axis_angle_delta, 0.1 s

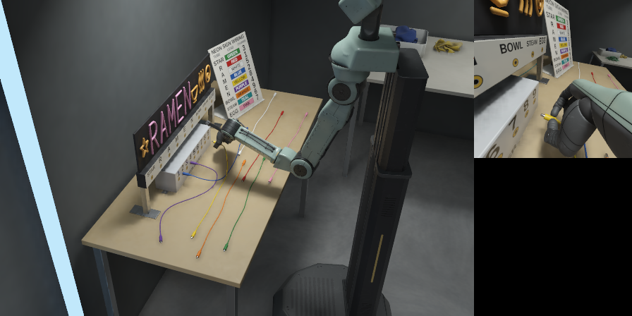R 586 -336 910, 43 -16 -89, -29 -95 3, 0, tips 22 41 129, 25 66 131, 8 54 78, -14 51 70. Base. Camera 323 1687 2305, 7 -81 -59, -100 -9 0

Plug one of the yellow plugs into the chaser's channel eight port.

position: 0.7 -0.4 -0.9; rotation: -0.60 -0.65 -0.48 0.2; thumb: 0.1 0.6 -0.2; index: 0.1 -0.6 -0.3; middle: 0.0 0.0 -0.1; ring: 0.0 0.0 -0.1
